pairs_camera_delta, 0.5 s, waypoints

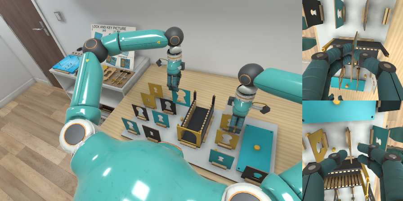R 331 99 692, 10 76 64, -48 61 -64, 18, tips 0 -18 146, 12 17 147, -12 17 147. L 111 -59 805, 11 76 64, 48 -61 63, 0, tips 0 8 144, 12 -6 146, -12 -6 146. Base. Camera 798, -16 -69 -71

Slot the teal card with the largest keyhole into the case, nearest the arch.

R: position x=+0 y=+0 z=-1 grip=+1 thumb thumb_x=+0 thumb_y=+0 thumb_z=+0 index index_x=+0 index_y=+0 index_z=+0 middle middle_x=+0 middle_y=+0 middle_z=+0 | L: position x=+19 y=+79 z=-75 rotation rx=-0.4 ry=+0.1 rz=+0.1 thumb thumb_x=+0 thumb_y=-26 thumb_z=-16 index index_x=+0 index_y=+21 index_z=-12 middle middle_x=+0 middle_y=+21 middle_z=-12 | base forward=+0 left=+0 turn_left=+0.0
